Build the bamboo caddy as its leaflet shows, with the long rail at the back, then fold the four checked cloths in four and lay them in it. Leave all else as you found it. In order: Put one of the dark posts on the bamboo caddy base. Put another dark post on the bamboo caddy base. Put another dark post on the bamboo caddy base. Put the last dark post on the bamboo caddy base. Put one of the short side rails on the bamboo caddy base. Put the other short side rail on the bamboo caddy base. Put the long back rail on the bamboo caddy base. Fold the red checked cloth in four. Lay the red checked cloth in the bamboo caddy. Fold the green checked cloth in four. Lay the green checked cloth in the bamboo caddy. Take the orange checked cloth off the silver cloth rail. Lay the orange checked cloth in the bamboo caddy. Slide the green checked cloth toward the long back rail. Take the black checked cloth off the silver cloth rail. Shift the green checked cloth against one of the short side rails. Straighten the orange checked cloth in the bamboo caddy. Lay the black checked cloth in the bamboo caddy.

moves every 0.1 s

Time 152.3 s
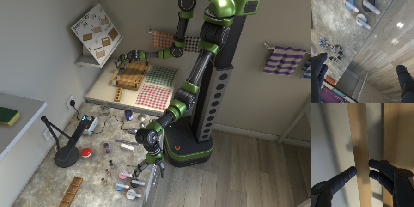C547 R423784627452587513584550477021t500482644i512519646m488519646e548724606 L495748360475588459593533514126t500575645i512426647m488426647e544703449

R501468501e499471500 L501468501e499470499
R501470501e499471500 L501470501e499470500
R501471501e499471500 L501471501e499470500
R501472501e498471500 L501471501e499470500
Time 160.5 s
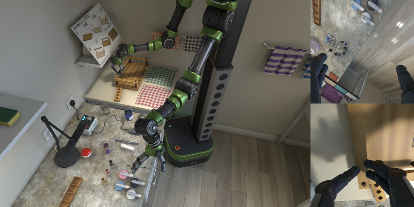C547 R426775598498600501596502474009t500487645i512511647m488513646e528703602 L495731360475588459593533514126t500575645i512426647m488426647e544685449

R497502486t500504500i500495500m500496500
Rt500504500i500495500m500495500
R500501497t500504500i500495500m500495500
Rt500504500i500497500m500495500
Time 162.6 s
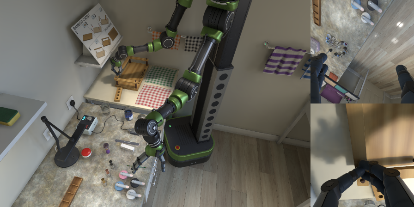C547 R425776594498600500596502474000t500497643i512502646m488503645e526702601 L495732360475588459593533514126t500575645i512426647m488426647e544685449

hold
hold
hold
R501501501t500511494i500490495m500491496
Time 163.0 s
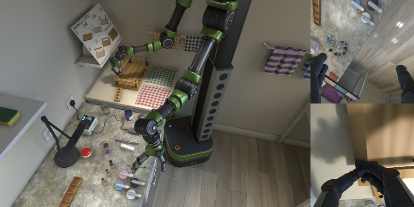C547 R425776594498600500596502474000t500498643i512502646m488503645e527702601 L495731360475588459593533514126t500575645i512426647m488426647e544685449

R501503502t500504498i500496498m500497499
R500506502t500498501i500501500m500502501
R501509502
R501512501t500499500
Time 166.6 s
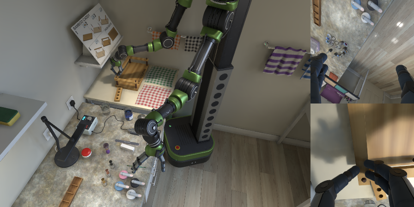C547 R424776595498600500596502474008t500487645i512512646m488512646e527702601 L495731360475588459593533514126t500575645i512426647m488426647e544685449

R507496499t500498500i500503500m500503500 L493508516501509500500t500498500
R513492497 L487514527502516500500t500495502i500504502m500504502
R518490494500502501500t500497500i500504500m500503500 L484518534503520500500t500497500i500503500m500503500
R523488490500503501500 L483521541503523500500t500496501i500504501m500504501
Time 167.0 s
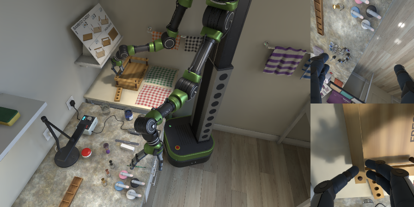C547 R426774594498600500596502474012t500485645i512514646m488514646e530703601 L492734364471588463594533505126t500572646i512428647m488428647e545688453

R525487485500505502500t500496500i500503500m500503500 L484521543503525500500t500489503i500508502m500508502
R527486483500506501500 L485522545503526499500t500499500i500499500m500499500
R528486482500507501500t500497500i500503500m500504500 L487521545503526499500t500493501i500505501m500505501
R527486481500507502500t500498500 L489520546502526499500t500504497i500498498m500498498
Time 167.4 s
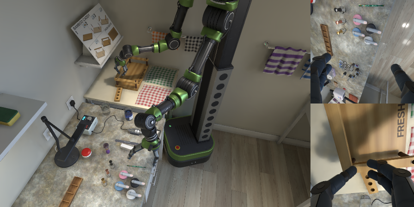C547 R435770589496600501595504468020t500481646i512518646m488518646e538705601 L486742379463590477592532478115t500565648i512433648m488433648e548693461

R527486481500506502500t500497500i500504500m500503500 L490519546502526499500t500501498i500500498m500500498
R528486480500505502500m500502500 L493518547501526499500t500501498i500500498m500500498
R528487479500504501500t500497500i500503500m500503500 L495517547501526498500t500497499i500503499m500503499
R528488477i500502500 L497517547501525498500t500498500i500501500m500501500
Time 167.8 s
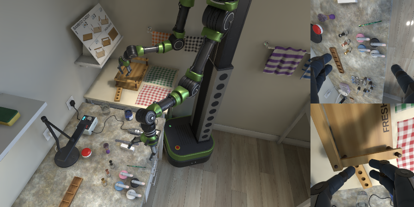C547 R442766583494600501593506463026t500478646i512521646m488520646e545706602 L483747392460591488585532457114t500566646i512434647m488434647e552698469

R528489475500500500500t500497500i500503500m500503500 L499516546501525498500t500491502i500507502m500507502
R527490473500497500500 L501515546501526498500t500498500i500503500m500503500
R527491472500495500500t500497500i500503500m500503500 L502514545500526498500t500495501i500504501m500504501
R526493470500492500500 L504513545500526498500t500487501i500510501m500510501
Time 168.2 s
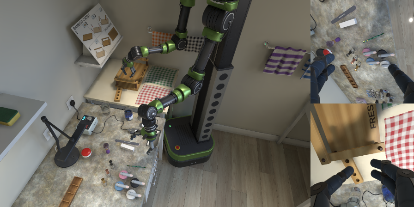C547 R451763574494600502593506464033t500475646i512524646m488524647e550707602 L483753408460592501568530434103t500560646i512439647m488439647e557702477

R524494469500490500500t500498500i500503500m500503500 L506512545499525498500t500498499i500503499m500503499
R523496469500488499500t500498500i500502500 L508512544499526497500
R521497470500486499500t500498500i500502500m500502500 L510511543499526497500t500498499i500501499m500501499
R520498470500486499500 L511510542499526497500t500489500i500507500m500507500
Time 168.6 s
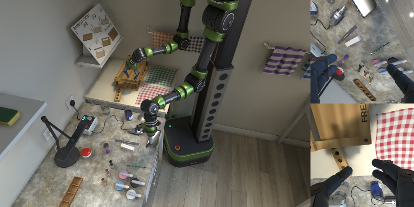C547 R458761564494600501596506475038t500472646i512527647m488527647e553707603 L485757421465593510548528417095t500556646i512444647m488444647e564705484

R520498470500485499500t500498500i500502500m500502500 L513509541498525497500t500499500i500502500m500502500
R520498470500486499500 L514508540497525498500i500501500m500501500
R519498470500485499500t500498500i500502500m500503500 L515507539497525498500t500503500i500501500m500501500
R519498470500486499500i500502500m500502500 L516506537497526498500
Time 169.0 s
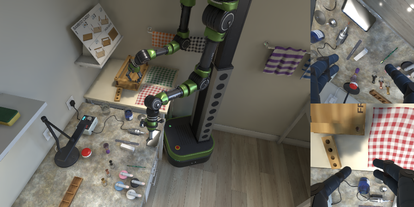C547 R464761555495600501599505490042t500470646i512529647m488529647e555707604 L489760434471594517525524406089t500553646i512447647m488447647e571706491

R519498470500485499500t500498500i500502500m500502500 L518505536497525497500t500498500i500503500m500503500
R519498470500486499500t500498500i500502500 L519505535496525497500t500495500i500503500m500503500
R519498470500485499500t500497500i500502500m500502500 L520504534495525497500t500498500
R520497470500486498500t500498500i500502500m500502500 L520503532495525497500t500496500i500504500m500504500
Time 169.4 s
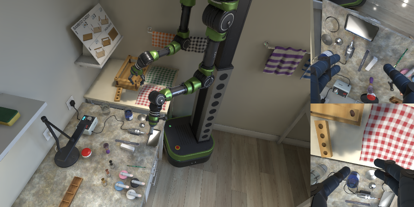C547 R470760545496600501600504505046t500468646i512531647m488531647e555707603 L494762445479596520500520402082t500550646i512450647m488450647e579707497

R520497471500486498500t500498500i500503500m500503500 L521501531495525497500t500489499i500510500m500510500
R520497471500486499500i500502500 L521500529495525497500t500499500i500501500m500501500
R520498470500485499500t500498500i500502500m500503500 L522499528494525497500t500491499i500507499m500507499
R519498470500485499500t500498500i500502500m500502500 L522498526493525498500t500502500i500500499m500500499
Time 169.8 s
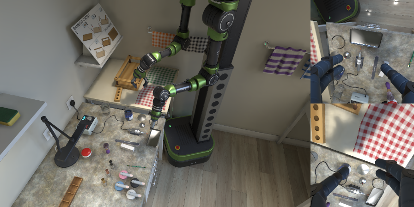C547 R476760536497600501598503521051t500466646i512533647m488533647e554707602 L501762454488598518474515405071t500544646i512456647m488456647e588707502

R519498470500485499500t500497500i500502500m500502500 L523498525493525498500t500499500i500502500m500502500
R519498470500486499500t500498500i500502500 L523497523493525498500
R519498470500486499500t500498500i500503500m500502500 L523495522493524498500t500499500
R520498470499486498500i500502500 L522493520492524498500t500495500i500504500m500504500
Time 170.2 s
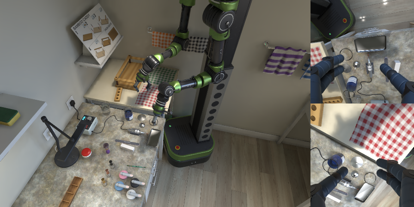C547 R481759526498600501593502536055t500463646i512535647m488535647e553707600 L508762461495599513450509414068t500543646i512458647m488458647e598705506

R520498470500486498500t500498500i500502500m500502500 L522492519491524498500t500497500
R518498472500487499500m500502500 L520492517492522498500t500496500i500504500m500504500
R516498475500488499500t500498500i500502500m500502500 L518492515492520499500t500492499i500506500m500506500
R514498480500490499500 L515493511494516499500t500499500i500501500m500501500
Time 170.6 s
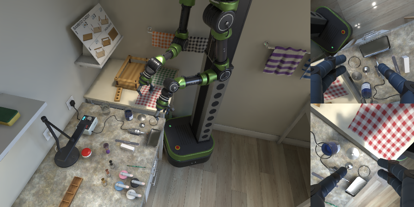C547 R487759517499600501587500549059t500462646i512537646m488537647e551706597 L514759466499600505431503428058t500537645i512462647m488462647e607703508

R511498484499492499500i500501500 L512494508495513499500t500502500
R507498490 L508496505
R504499495499497500500 L505497503498505500500
L502499502499502500500
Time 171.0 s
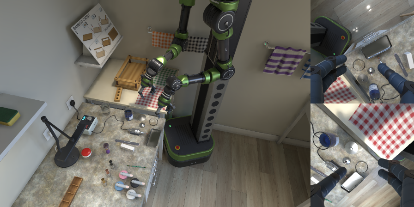C547 R489758513500600500584500555060t500461646i512538646m488538647e551706595 L517758468500600500423500436059t500539645i512462647m488462647e611701509

hold
hold
L501499501
hold
B499501494
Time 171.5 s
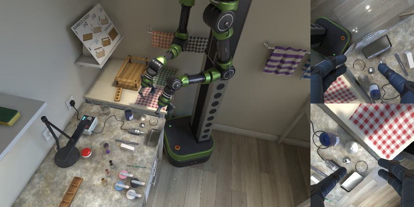C547 R489758513500600500583500555060t500461646i512538646m488538647e551706595 L517758468500600500423500437060t500539645i512462646m488462646e612701509

B497502485
B494504473
B492506463
B490508452
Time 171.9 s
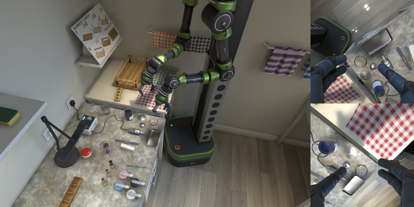C547 R489758520500600500588500548060t500461646i512538646m488538647e556706597 L512758473500600500417500444060t500539645i512462647m488462646e611701506

B489509443
B487510435
B486511429
B485513423
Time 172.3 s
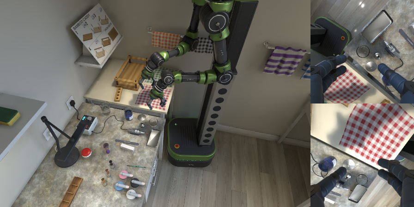C547 R490758537500600500595500530060t500461646i512538646m488538647e570706599 L504758486500600500408500461060t500539645i512462646m488462646e607701500

B485513420
B484514418
B484513417
B484513418
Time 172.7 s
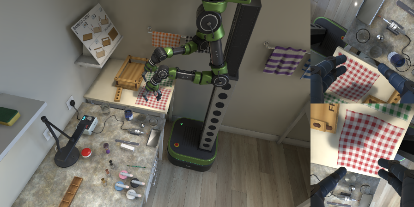C547 R496758556500600500600500506060t500461646i512538646m488538647e588706598 L498758503500600500401500484060t500539645i512462646m488462646e601701492

B485513421
B485512425
B486511431
B488510438
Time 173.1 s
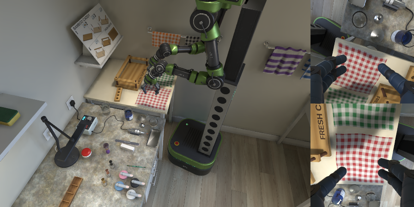C547 R504758570500600500599500487060t500461646i512538646m488538647e604706593 L496758518500600500400500502060t500539645i512462647m488462646e594701487

B490509447
B492507456
B493505467
B495503477
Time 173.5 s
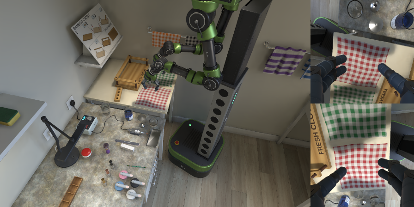C547 R511758579500600500596500474060t500461646i512538646m488538647e613706588 L496758529500600500401500516060t500539645i512462646m488462646e589701485

B498501489
hold
hold
hold
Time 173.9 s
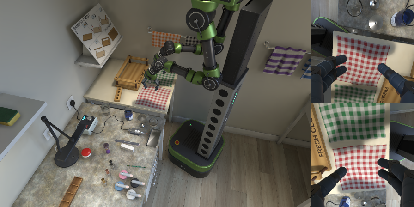C547 R512758580500600500596500472060t500461646i512538646m488538647e614706588 L496758530500600500402500518060t500539645i512462647m488462647e588701485

hold
hold
hold
R501502500 L501502500
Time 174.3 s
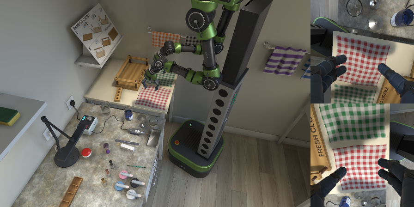C547 R512758580500600500596500472060t500461646i512538646m488538647e614706588 L496758530500600500402500518060t500539645i512462646m488462646e588701485

R501509500e500509500 L501509500e500509500
R501518500e500518500 L501518500e500518500
R501528500e500526500 L501528500e500526500
R501533500e501529500 L501533500e500529500
